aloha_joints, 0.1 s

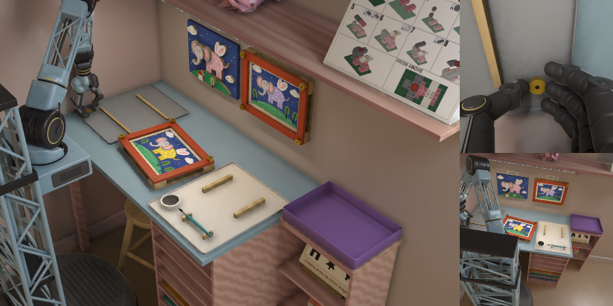R joints -29 43 25 111 -31 32 -97, 466 472 31, 0 2 -100, -99 14 0, 21, tips 0 -22 175, 30 19 178, 0 23 178, -30 18 177. Torso joints 473. Base. Camera -567 -1776 1482, 52 63 -58, 77 -64 0
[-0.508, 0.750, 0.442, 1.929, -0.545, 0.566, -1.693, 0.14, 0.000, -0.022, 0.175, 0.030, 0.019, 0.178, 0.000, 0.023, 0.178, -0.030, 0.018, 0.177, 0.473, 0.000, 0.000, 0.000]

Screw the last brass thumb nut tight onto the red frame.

[-0.489, 0.719, 0.468, 1.929, -0.527, 0.599, -1.708, 0.04, 0.000, -0.018, 0.174, 0.030, 0.019, 0.178, 0.000, 0.017, 0.177, -0.030, 0.018, 0.177, 0.474, 0.000, 0.000, 0.000]
